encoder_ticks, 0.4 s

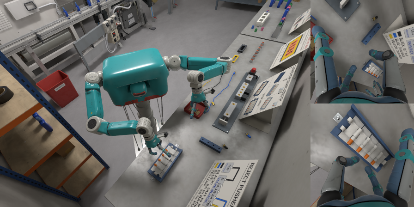R joints 74 18 -57 81 -119 86 -58, 518 24 90, 26 20 -95, 63 -78 1, 22, tips 0 -18 123, 96 0 109, 0 18 123, -96 0 109. L joints 52 80 -28 135 -99 97 103, 394 325 202, 40 5 -92, 70 63 34, 46, tips 0 29 123, 94 0 110, 0 -30 123, -96 0 108. Torso joints 468. Camera 926 14 995, -64 7 -76, 22 97 -11
2894,2251,1401,2973,694,3028,1389,22,0,-18,123,96,0,109,0,18,123,-96,0,109,2645,2956,1727,3585,922,3156,3221,46,0,29,123,94,0,110,0,-30,123,-96,0,108,468

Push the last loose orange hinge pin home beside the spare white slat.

2898,2374,1430,3103,706,3063,1395,50,0,-32,123,96,0,109,0,32,123,-96,0,109,2644,2957,1727,3585,922,3156,3221,46,0,29,123,97,0,108,0,-30,123,-96,0,108,468
